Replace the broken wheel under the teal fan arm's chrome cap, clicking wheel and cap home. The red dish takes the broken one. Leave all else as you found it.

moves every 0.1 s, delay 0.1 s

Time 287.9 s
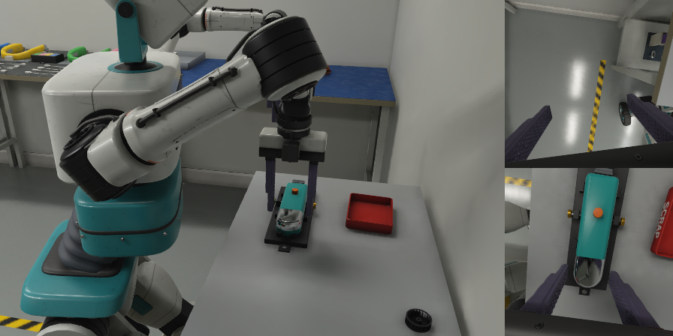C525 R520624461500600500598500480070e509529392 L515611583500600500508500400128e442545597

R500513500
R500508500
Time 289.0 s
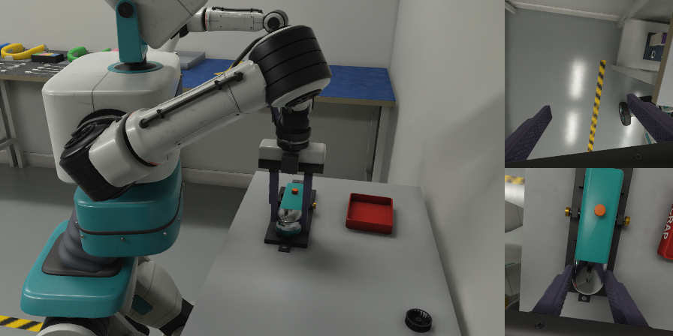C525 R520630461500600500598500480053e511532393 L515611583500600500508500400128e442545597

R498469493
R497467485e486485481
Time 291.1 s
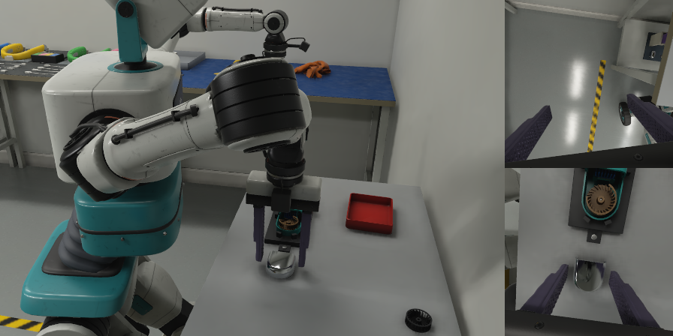C525 R514632431500600500598500480070e501535363 L515611583500600500508500400128e442545597

R504475524500500500487
R506481531
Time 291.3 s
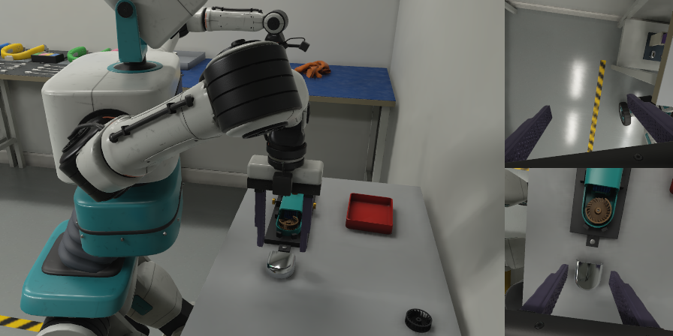C525 R514626435500600500598500480070e500531365 L515611583500600500508500400128e442545597

R507487534
R507492535
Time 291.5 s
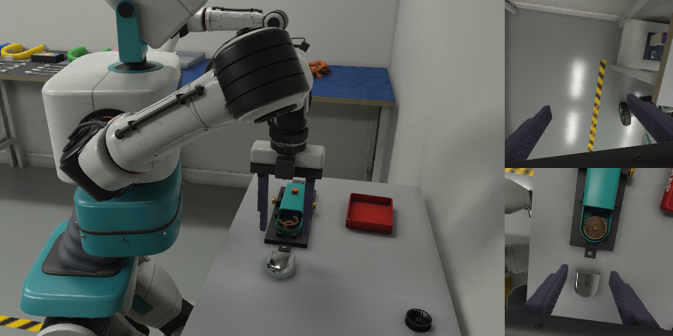C525 R516622442500600500598500480069e502529371 L515611583500600500508500400128e442545597

R507496536
R507500533e510497533
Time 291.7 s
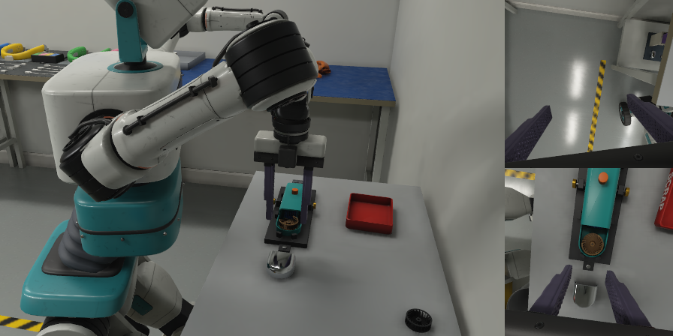C525 R517620450499600500598500480057e505528378 L515611583500600500508500400128e442545597

R506503527e507499528
R503503516
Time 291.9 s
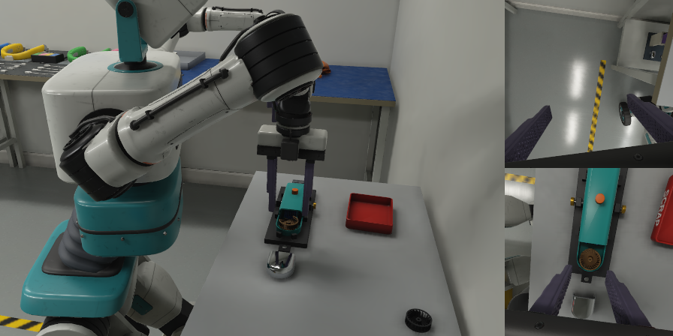C525 R519620457500600500598500480057e507528386 L515611583500600500508500400128e442545597

hold
hold
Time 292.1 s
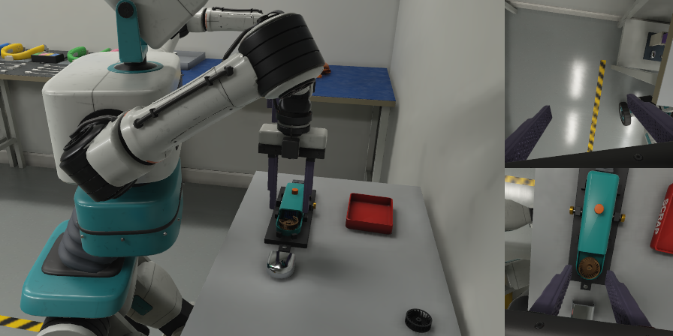C525 R519621459499600500598501480057e508528390 L515611583500600500508500400128e442545597

hold
hold
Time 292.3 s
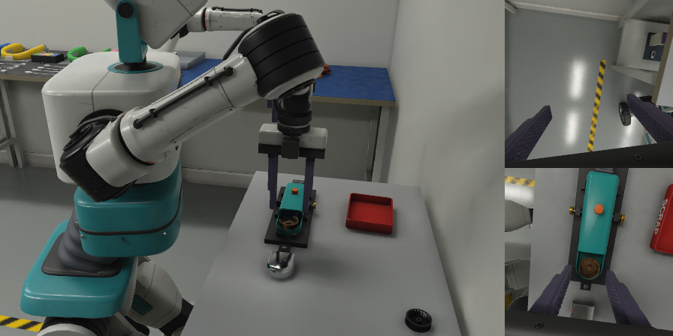C525 R519621459500600500598500480057e508528389 L515611583500600500507500400128e442545597

hold
R500511500
R500521500
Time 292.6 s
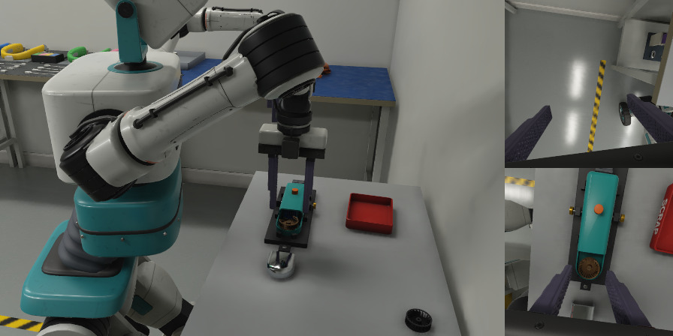C525 R519621459500600500598500480057e508528389 L515611583500600500508500400128e442545597

R500522500
R500515500
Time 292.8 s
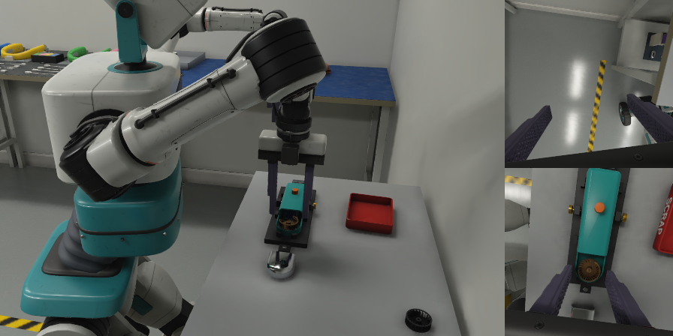C525 R519626459500600500598500480057e509530390 L515611583500600500508500400128e442545597

R500508500
hold
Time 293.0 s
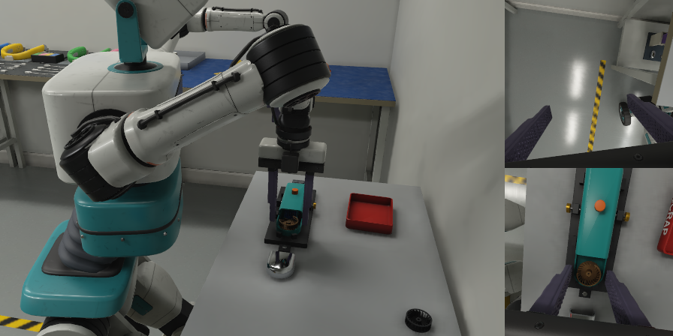C525 R519629459500600500598500480057e510531391 L515611583500600500508500400128e442545597

hold
R500500501500500500471
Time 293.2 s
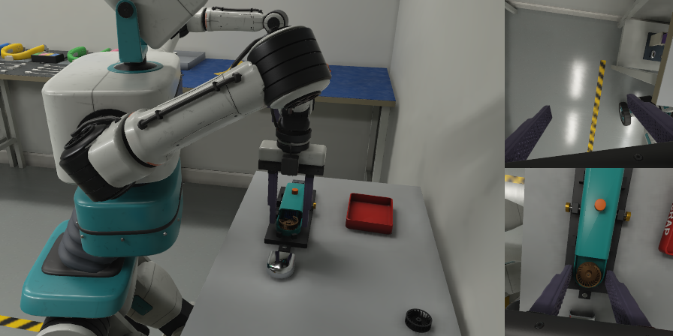C525 R519630459500600500598500480057e511532391 L515611583500600500508500400128e442545597

hold
hold
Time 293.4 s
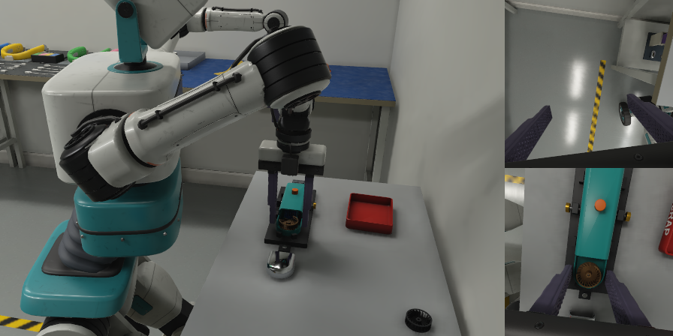C525 R519630459500600500598500480057e511532391 L515611583500600500508500400128e442545597

hold
hold
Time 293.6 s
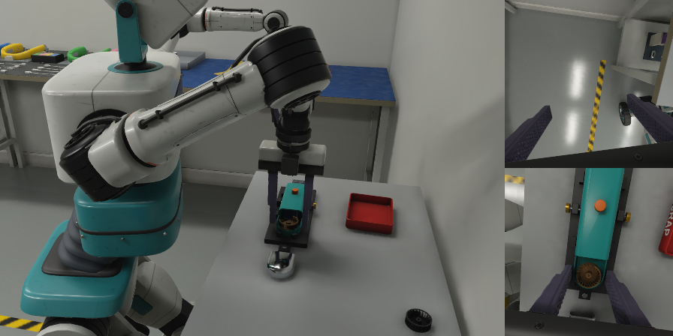C525 R519630459500600500598500480046e511532391 L515611583500600500508500400128e442545597

hold
R500498500
R500488500
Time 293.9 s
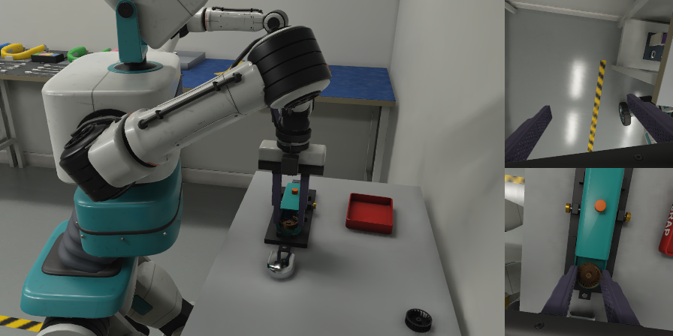C525 R519630459500600500598500480040e511532391 L515611583500600500508500400128e442545597

R500475500
R499469499
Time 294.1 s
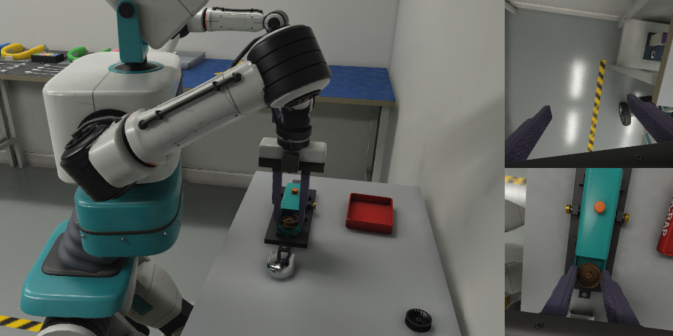C525 R519627459500600500598500480040e510531391 L516611583500600500508500400128e442545597

R500473499
R501484500
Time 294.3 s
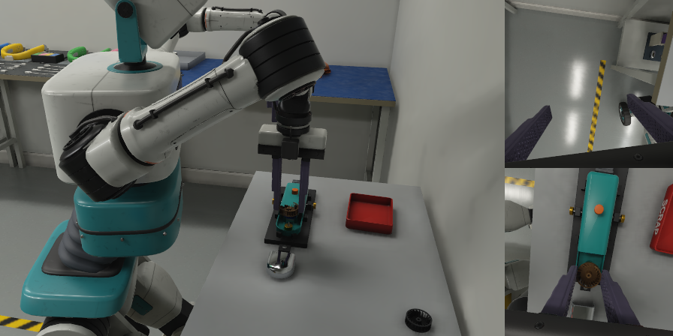C525 R519620459500600500598500480040e508529389 L515611583500600500508500400128e442545597

hold
hold
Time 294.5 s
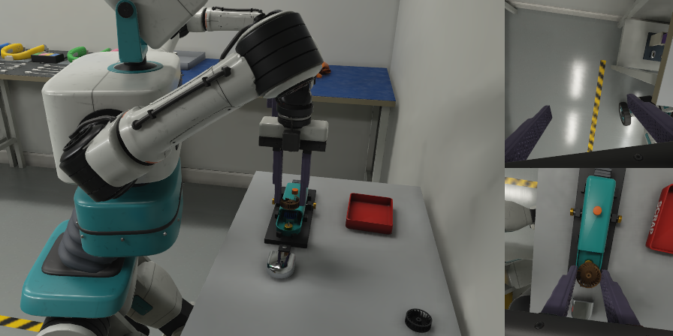C525 R519617459500600500598500480040e507527388 L515611583500600500508500400128e442545597

hold
hold
R515500506
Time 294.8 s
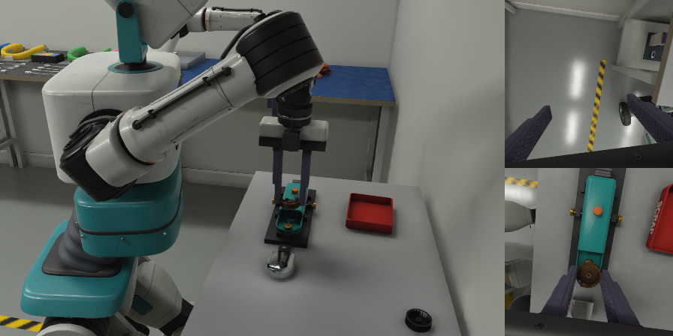C525 R519617459500600500598500480040e507527389 L515611583500600500508500400128e442545597

R532500512e508506516
R541500516
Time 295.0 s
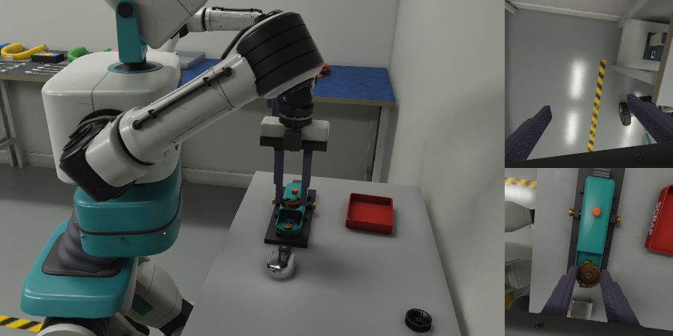C525 R522617460500600500598500480040e508528390 L515611583500600500508500400128e442545597

R543500517
R543500517
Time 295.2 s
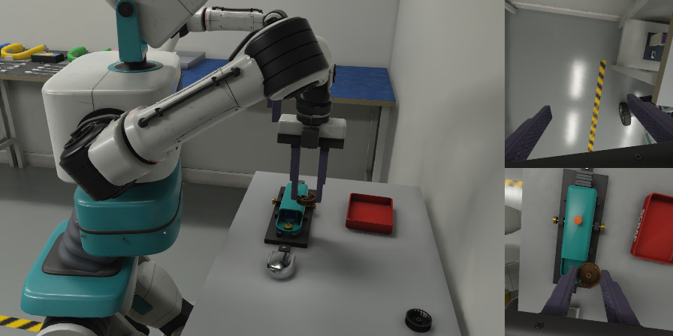C525 R531617464499600500598501480040e510530394 L516611583500600500508500400128e442545597

R544500517
R544500517
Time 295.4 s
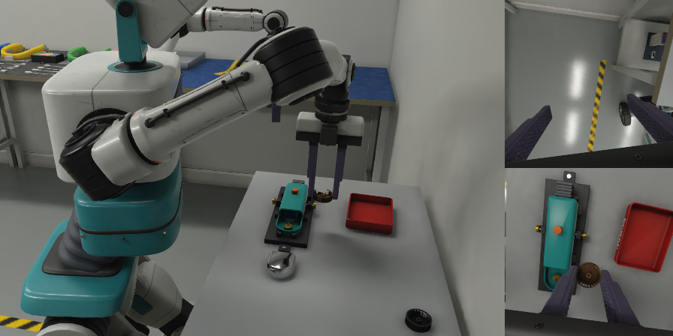C525 R540617467499600500598501480040e513534400 L515611583500600500508500400128e442545597

R544501517
R544503517
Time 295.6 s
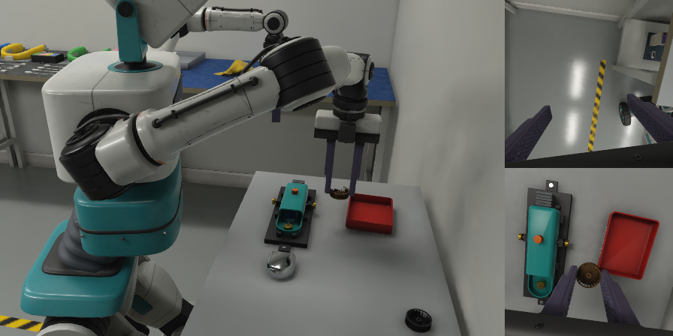C525 R550617471499600500598501480040e515538406 L515611583500600500508500400128e442545597

R541505516
R529513512
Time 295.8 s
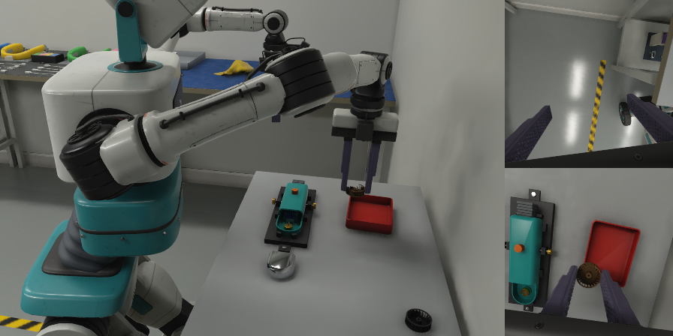C525 R559618475499600500598501480040e516543414 L515611583500600500508500400128e442545597

R517518506
R508513502
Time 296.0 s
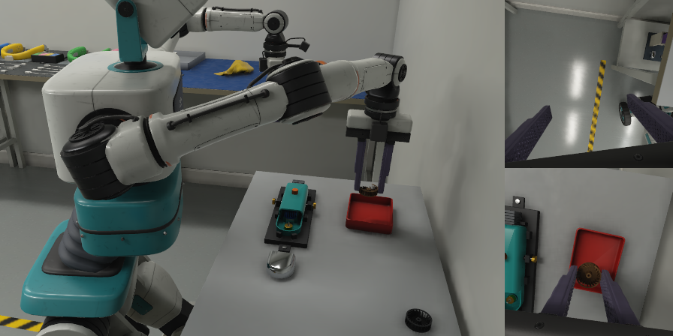C525 R566620478499600500598501480040e517549422 L515611583500600500508500400128e442545597

R503505501500500499500
hold
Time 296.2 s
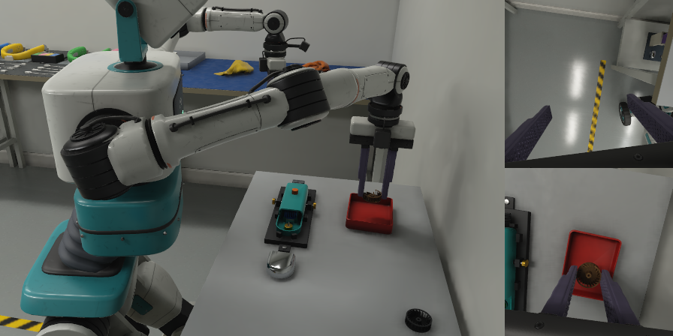C525 R568624478499600500598501480040e517551423 L516611583500600500507500400128e442545597

hold
R500507500
